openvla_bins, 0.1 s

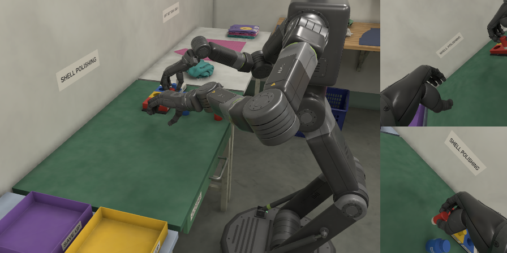R -76 -150 1537, -7 86 50, -99 -10 3, 18, tips 16 30 124, 21 62 125, 4 64 125, -12 58 122, -27 60 109. L -89 -35 1211, -40 63 66, 75 65 -16, 51, tips 15 -14 124, 21 -80 126, 4 -79 126, -12 -80 121, -28 -82 109. Base. Camera 1553, -1 -87 -50

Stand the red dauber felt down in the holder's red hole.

123 126 136 128 128 128 8 128 128 128 128 128 128 128 128 128 128 128 128 128 128 128 128 128 128 128 128 128 135 128 128 128 128 128 128 128 128 128 128 128 128 128 128 128 128 128 128
